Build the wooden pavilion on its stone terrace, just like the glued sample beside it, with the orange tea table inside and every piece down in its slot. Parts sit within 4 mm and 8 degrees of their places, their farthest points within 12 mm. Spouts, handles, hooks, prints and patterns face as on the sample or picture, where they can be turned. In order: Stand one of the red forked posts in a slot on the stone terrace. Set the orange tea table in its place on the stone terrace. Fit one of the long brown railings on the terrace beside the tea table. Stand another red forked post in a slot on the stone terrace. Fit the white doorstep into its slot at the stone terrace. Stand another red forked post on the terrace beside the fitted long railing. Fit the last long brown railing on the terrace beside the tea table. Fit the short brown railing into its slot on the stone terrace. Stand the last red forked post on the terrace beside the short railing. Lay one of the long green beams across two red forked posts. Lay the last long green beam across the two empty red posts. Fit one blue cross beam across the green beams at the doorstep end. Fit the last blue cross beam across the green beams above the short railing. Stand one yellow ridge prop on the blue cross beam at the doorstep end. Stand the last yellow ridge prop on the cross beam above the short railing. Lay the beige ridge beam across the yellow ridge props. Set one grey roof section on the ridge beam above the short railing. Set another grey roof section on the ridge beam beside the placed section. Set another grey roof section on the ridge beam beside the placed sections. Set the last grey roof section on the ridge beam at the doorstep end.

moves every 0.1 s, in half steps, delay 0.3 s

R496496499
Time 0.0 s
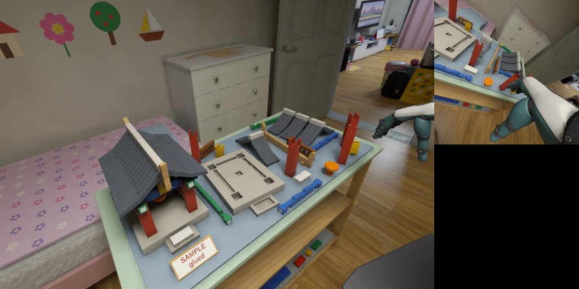C533 R615585367500600500468500595096t515488623i521606624m504606625r487607622l472604602e696536313

hold
Ri501500500r500489501l500498501
Ri502500500m501500500r500458494l502476507
Rm502500500r502436467l506446496
Rm502500500r503448447l507438468
Ri501500500r502475456l504461454
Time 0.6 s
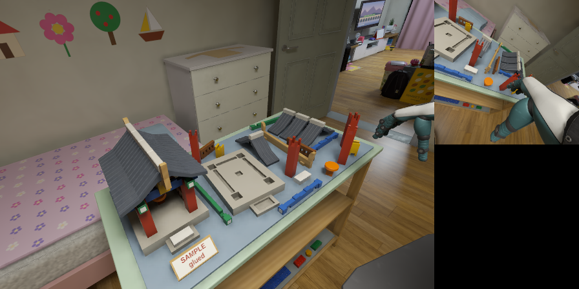C533 R615585367500600500468500595096t515488623i522605624m504606625r487600622l472603603e696535313

Rl502488462
hold
Rr500501495l501500494
Rl500500498
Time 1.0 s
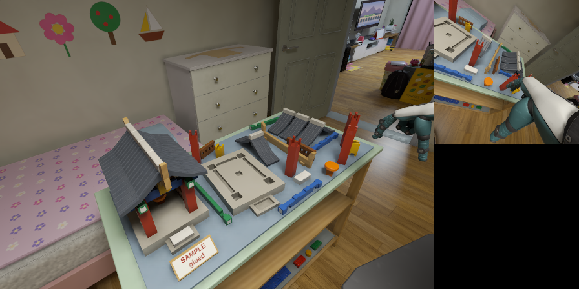C533 R615585367500600500468500595096t515488623i523605624m506606625r490540572l478538570e696535313

R494498500
R493498496498500500500
R490498494495500503500
R490498492493500506500
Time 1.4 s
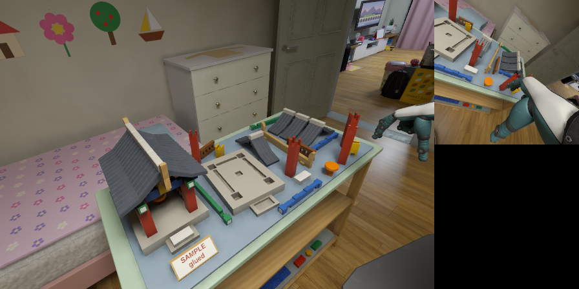C533 R615585367500600500468500595096t515488623i524605624m506606625r490540567l479539560e696535313

R487500491493500506500
R486500487491500506500
R482500486488498509500
R482498486486500510500
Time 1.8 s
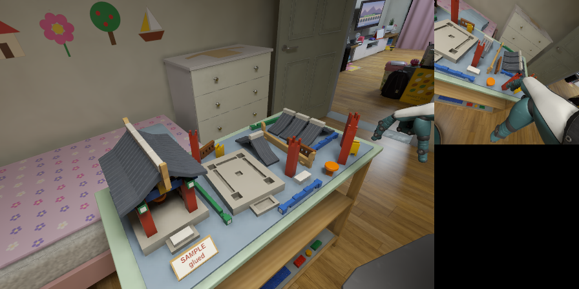C533 R614586366497600496468503595096t515488623i524605624m506606625r490540567l478539560e696535313

R478496485485500512500
R477494483485500514500
R475494482483500515500
R472490480482500517500e501478498
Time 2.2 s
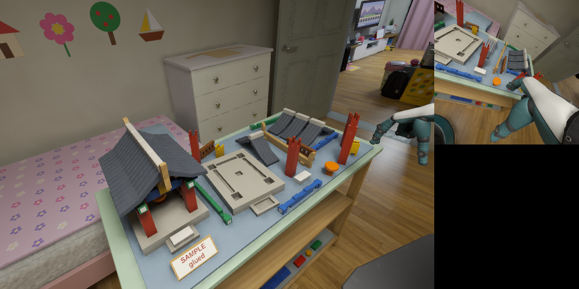C533 R611586363491599488468509594096t515488623i524605624m506606625r490540567l478539560e696535313

R468488479481500521500e500474500
R468484479481502521500e500468502
R462480479480502526500e499500502
R460476481478502526500e501504498
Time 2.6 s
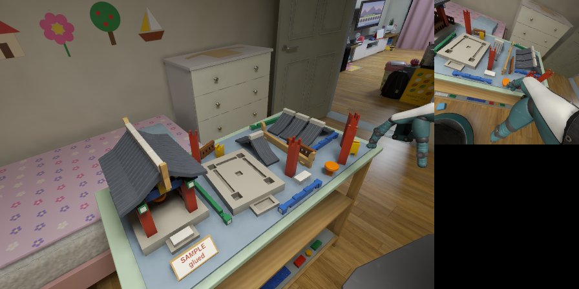C533 R607585359480595476466516593096t515488623i524605624m506606625r490540567l478539560e696537313

R458470482479504530500e499506502
R455466485477504533500e500510500
R453456485478504534500e500512500
R452454489476506537500e501518498
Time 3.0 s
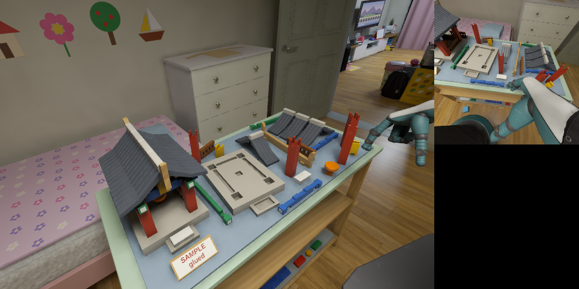C533 R599581354463585463464524590096t515488623i524605624m506606625r490540567l478539560e696533313

R453446493477508541500e500520500
R456442499476510543500e502524500
R459436502476512543500e501526496
R463436509476516543500e501530496
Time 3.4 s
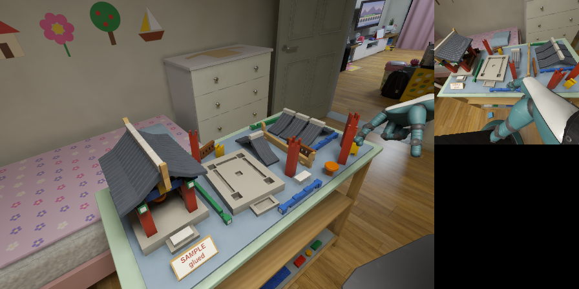C533 R590572351443567452461528587096t515488623i524605624m506606625r490540567l478539560e696533313

R469432518474518546500e501532498
R476434529474520546500e500532494
R485436539472524544500
R493442547470528543500
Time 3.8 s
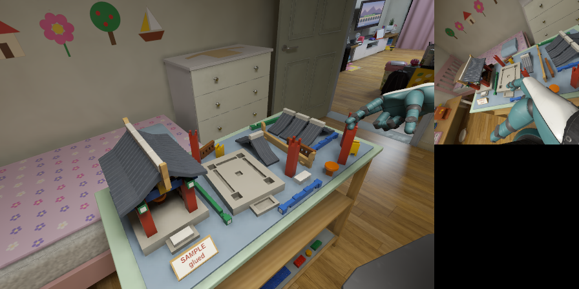C533 R582558352422538450460531586096t515488623i524605624m506606625r490540567l478539560e696536313

R504450557467530541500
R512462563466532537500
R520476571463536534500
R527492576461538533500
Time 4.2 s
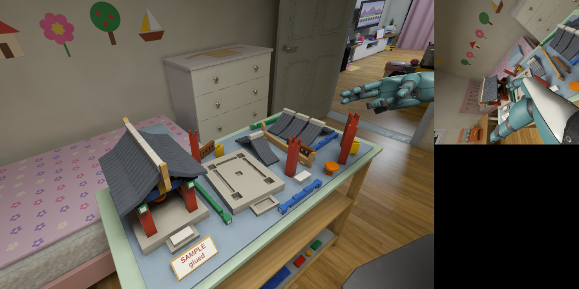C533 R580545361408502461464537586096t515488623i524605624m506606625r490540567l478539560e696541312

R534510578458538529500
R539526575454538524500e499528488
R544544576450540521500e500524485
R546560567449540517500e499526482
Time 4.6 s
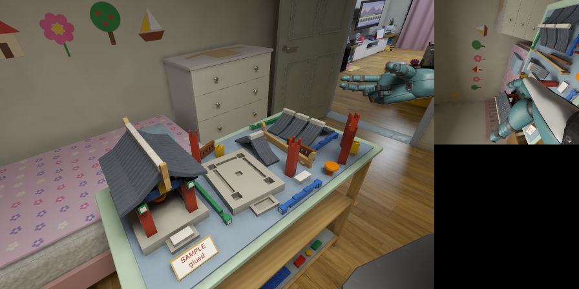C533 R585540377405472488475552582096t515488623i524605624m506606625r490540567l478539560e696547310

R550582560444540514500e498538482
R552590553439540513500e494544483
R552598545436540514500e489554480
R551594539438540516500e481570482
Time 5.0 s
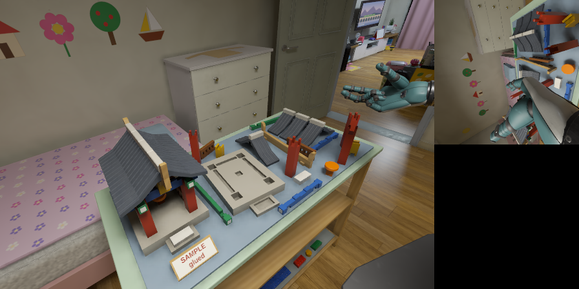C533 R595550393411462526486575565096t515488623i524605624m506606625r490540567l478539560e696553307

R547570538445542520500e468582489
R540536544455542526500
R534506553466542529500
R529480559477540531500
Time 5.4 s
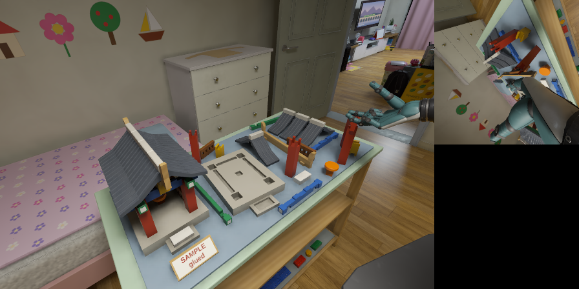C533 R607570404428472563490595530096t515488623i524605624m506606625r490540567l478539560e694564303

R523466558483538531500
R516460554484536535500
R504460550485534537500
R493460545483530537500
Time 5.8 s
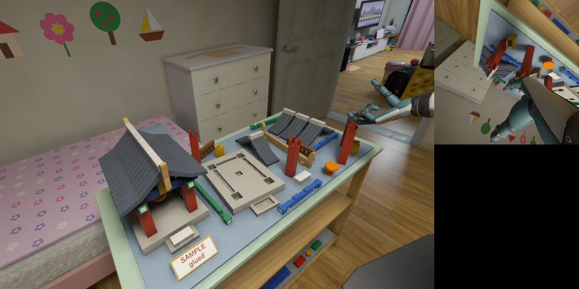C533 R616571415455476586476596514096t515488623i524605624m506606625r490540567l478539560e682583305

R481460540483526537500
R473458534481524538500
R464460530477522541500
R453464526471520547500
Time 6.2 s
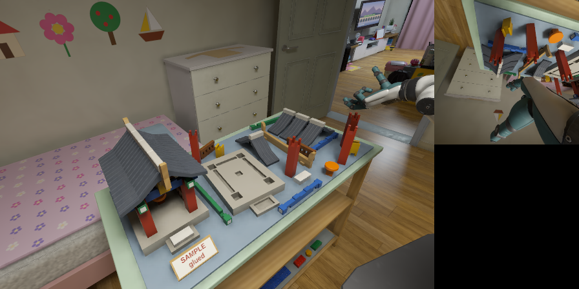C533 R617564426481479596454588510096t515488623i524605624m506606625r490540567l478539560e663595317

R444474524464522552500
R441484521458524556500
R442496515454524555500
R447506509453524551500
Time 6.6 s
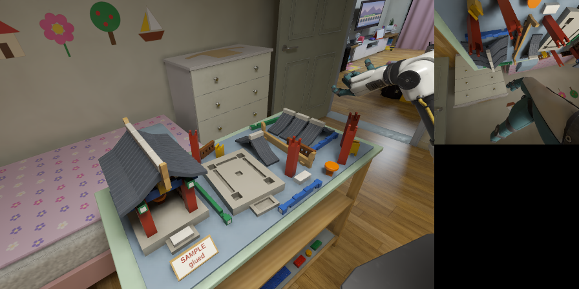C533 R610558433500494600430572504096t515488623i524605624m506606625r490540567l478539560e640597330

R450514504456524546500
R453518502457526542500
R456520499458526539500
R458518496458526537500
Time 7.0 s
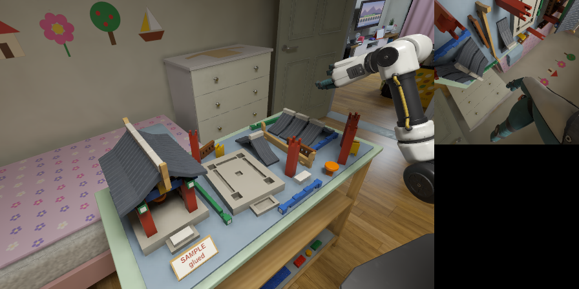C533 R599559436513529595409541500096t515488623i524605624m506606625r490540567l478539560e621591340

R459520494459526533500
R461518491462526530500
R460516489464526528500
R462514489466524527500
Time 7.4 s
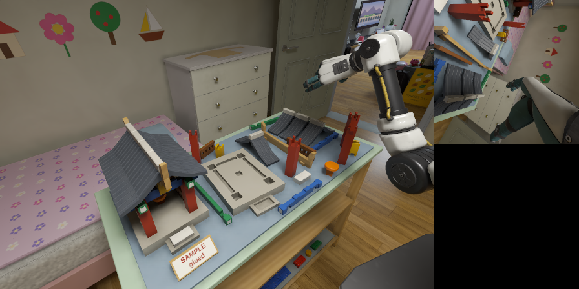C533 R591565436517559579402516509096t515488623i524605624m506606625r490540567l478539560e611587344

R462512489467524525500
R466512488469524522500
R466510488470524520500
R467508486469522518500
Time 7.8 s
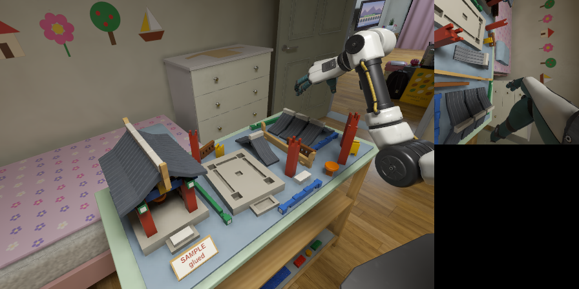C533 R583570434515580557403501524096t515488623i524605624m506606625r490540567l478539560e604583345

R467506486473520515500
R470504487475520515500
R470504489476520512500
R472500488478518512500
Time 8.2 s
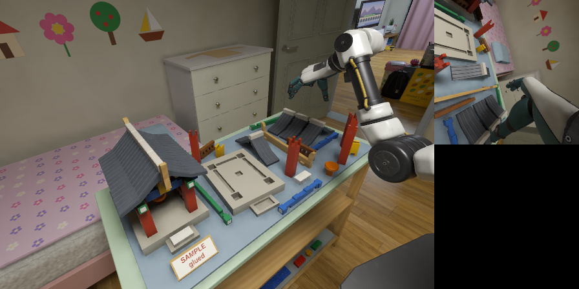C533 R576573431511593536409495540096t515488623i524605624m506606625r490540567l478539560e600580346

R474500488480516509500
R478502487482516509500
R479500489484514508500
R481500490485512506500
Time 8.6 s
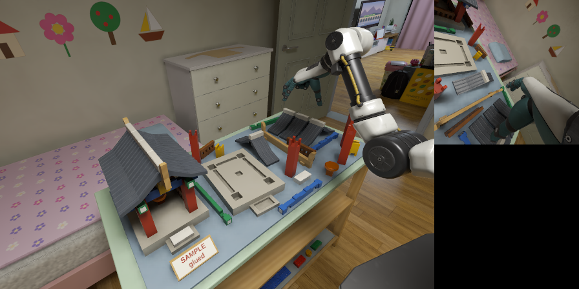C533 R570575428506598519415495553096t515488623i524605624m506606625r490540567l478539560e596577347

R483498492487510505500
R485498491491510504500
R488498493493508504500
R490496492492506502500
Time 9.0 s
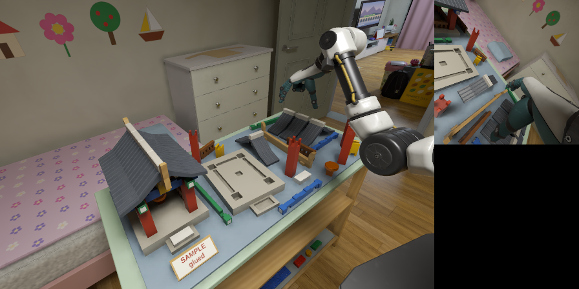C533 R566576426503600507421498561096t515488623i524605624m506606625r490540567l478539560e594575347

R492496494494504501500
R493496496496504501500
hold
hold
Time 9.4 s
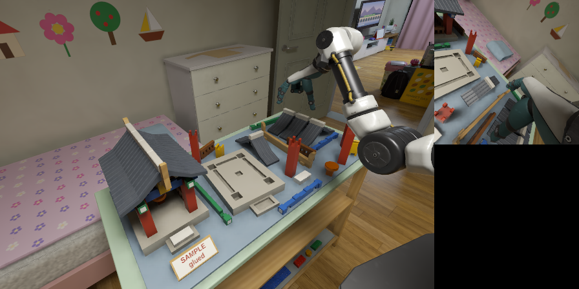C533 R564576425500600501425500566096t515488623i524605624m506606625r490540567l478539560e592574347

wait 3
R499494496
R499492494
hold
hold
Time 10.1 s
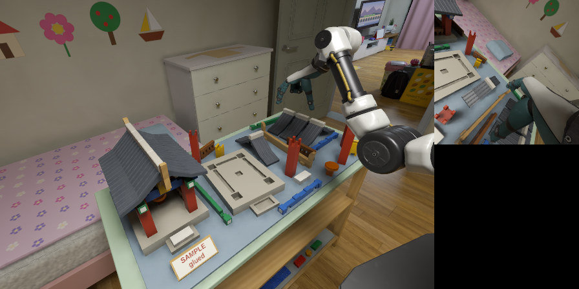C533 R564576425500600500425500567096t515488623i524605624m506606625r490540567l478539560e592573347

hold
R500498498
hold
R500500498e503494497
Re504490493
Re506486490
Re506486490
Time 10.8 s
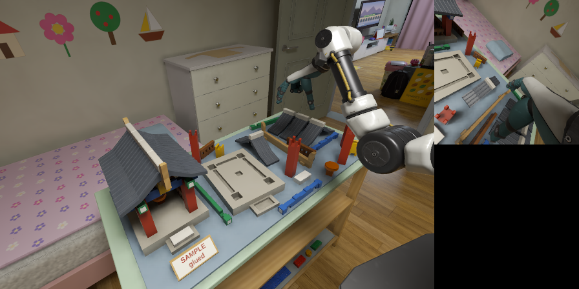C533 R564576424500600500425500567096t515488623i524605624m506606625r490540567l478539560e592573347

Re507482488
Re507478486
Re506474484
Re508474483
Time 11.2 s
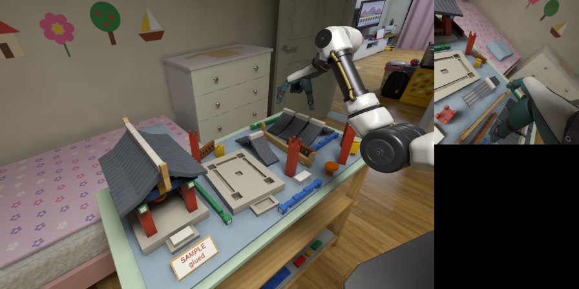C533 R564576424500600500425500567096t515488623i524605624m506606625r490540567l478539560e592571346

Re508470483
Re508470483
Re508468483
Re508468483
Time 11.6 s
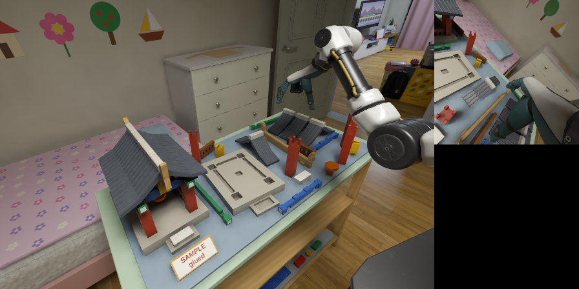C533 R564576424500600500425500567096t515488623i524605624m506606625r490540567l478539560e593566343

Re507466486
Re507466486
Re507466486
Re507466488
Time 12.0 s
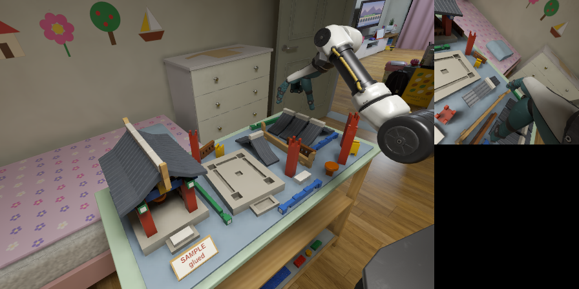C533 R564576424500600499425500567096t515488623i524605624m506606625r490540567l478539560e595560339

Re505466488
Re506466490
R497496497e506464490
Re506464490
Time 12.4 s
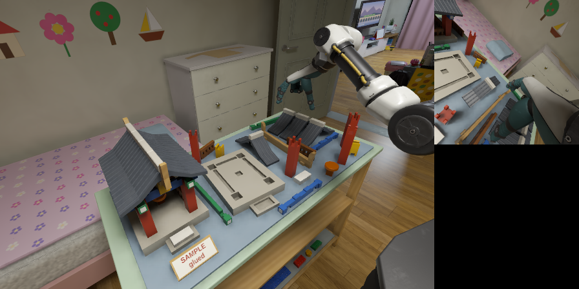C533 R564576424500600500425500567096t515488623i524605624m506606625r490540567l478539560e596553337

R499496496e504464493
Re505472495
Re503478497
hold
